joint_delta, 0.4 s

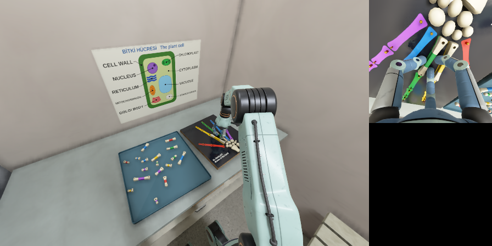R joints 38 41 73 9 62 -136, 445 -356 38, -5 6 -100, -6 100 7, 21, tips 0 -19 146, 16 9 147, -16 9 147. Torso joints 165. Base. Camera 52 165 646, 65 -41 -64, -53 -85 0

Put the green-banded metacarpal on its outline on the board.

R501496499500505500504t500497500i501501500m499500500
